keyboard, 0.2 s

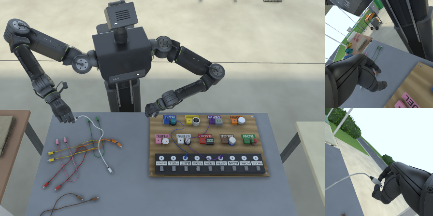R -357 1000 676, 31 88 -36, 57 -48 -67, 3, tips 15 27 91, 16 48 91, 6 37 53, -8 36 47, -18 35 43. L -26 1252 904, 0 100 -4, 98 -1 -21, 15, tips 13 -20 104, 13 -58 106, 5 -37 62, -8 -34 56, -18 -33 50. Base. Camera 1436, 2 79 61, 100 -3 0

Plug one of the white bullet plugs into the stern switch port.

R> d11 f36 w18 i13 q1 l5 x3 L> a29 r18 s22 i1 q9 l2
